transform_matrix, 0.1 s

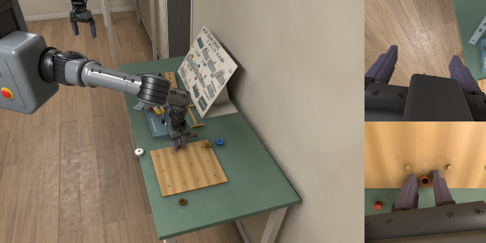R 227 -594 24, 0 0 -100, -70 71 0, 29. L 529 20 372, 0 0 -100, 0 -100 0, 94. Base. Camera -751 -927 1067, 72 23 -65, 31 -95 0
right matrix: -0.713 -0.701 0.000 0.227 -0.701 0.713 -0.004 -0.594 0.003 -0.003 -1.000 0.024; gripper: 0.029
left matrix: 1.000 0.000 0.000 0.529 0.000 -1.000 0.000 0.020 0.000 0.000 -1.000 0.372; gripper: 0.094
base: 0.000 0.000 0.000

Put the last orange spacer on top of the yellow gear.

right matrix: -0.713 -0.701 0.001 0.227 -0.701 0.713 -0.004 -0.594 0.002 -0.004 -1.000 0.025; gripper: 0.001
left matrix: 1.000 0.000 0.000 0.530 0.000 -1.000 0.000 0.020 0.000 0.000 -1.000 0.372
